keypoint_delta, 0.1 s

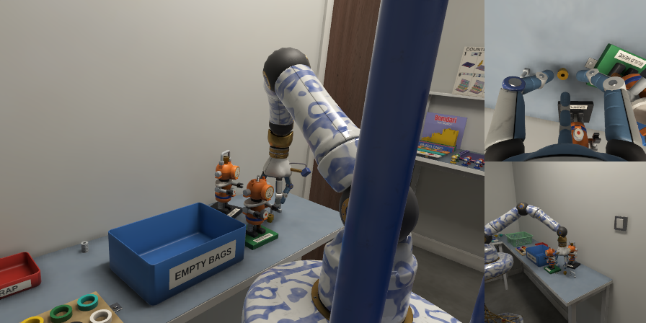R 130 429 1038, 1 100 1, -83 1 -56, 41, tips 0 -29 147, 25 14 146, -24 14 146. Base. Camera 1305, 2 28 96, 100 -6 0

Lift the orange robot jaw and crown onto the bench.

R508451481528501508471500486t500483500i515509500m485509500 B500500500
